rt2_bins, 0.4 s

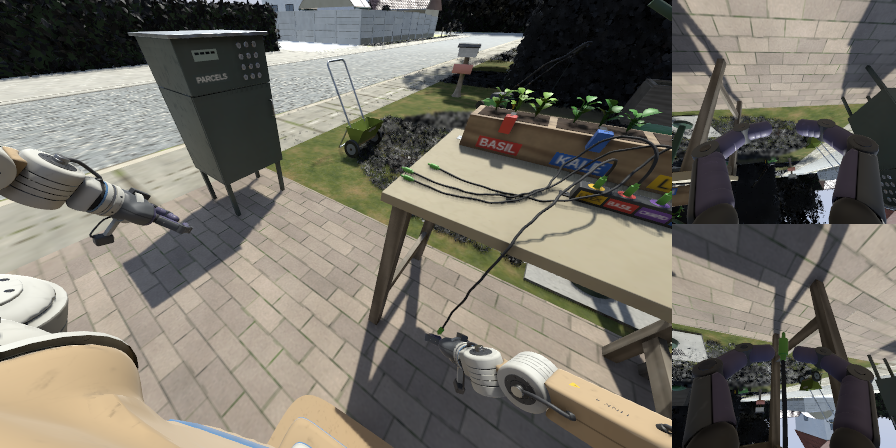R 509 -112 453, 54 17 -82, -24 97 4, 18, tips 0 -18 128, 0 17 128. L 307 566 781, 57 3 -82, 7 99 8, 25, tips 0 21 130, 0 -20 130. Base. Head 29 42. Camera 127 42 1149, 65 35 -67, 48 -88 0

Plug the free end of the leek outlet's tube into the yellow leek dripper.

0 147 133 122 126 126 129 209 128 125 130 128 133 131 128 128 128 128 128 128 206 128 128 128 128 128 128 128 128 128 128 128
